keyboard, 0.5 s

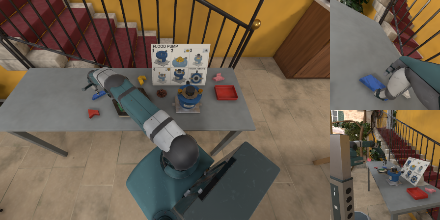R -501 791 674, -5 100 -5, -62 1 78, 29, tips 15 16 125, 15 78 125, 6 43 75. Base. Head -41 57. Camera 853, 0 84 54, 100 0 0

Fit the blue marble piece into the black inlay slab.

> a1 f20 w1 x7 thumb 0 3 0 index 0 -3 0 middle 0 0 -2
